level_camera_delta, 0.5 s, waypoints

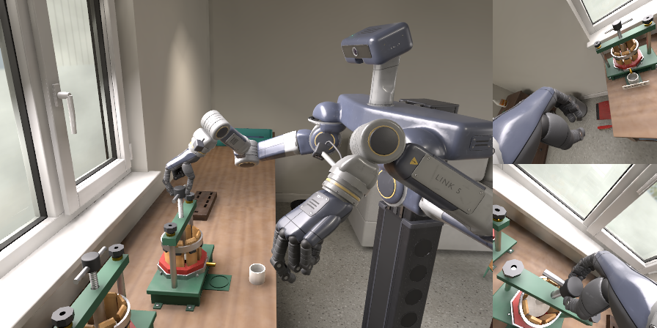R -203 405 962, 0 100 -2, -99 0 10, 28, tips 15 23 124, 23 67 125, 6 65 125, -10 43 56, -22 41 51. L 86 332 464, 0 100 0, 93 0 37, 16, tips 15 -31 125, 24 -63 125, 6 -63 125, -10 -41 66, -21 -39 60. Base. Camera 735, 0 31 95, 100 -1 0

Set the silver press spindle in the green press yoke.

R499503501500500500510t500494500i500506500m500506500r500500500l500500500 L499500500500500500501t500499500i500500500m500499500r500500500l500500500 B500500500
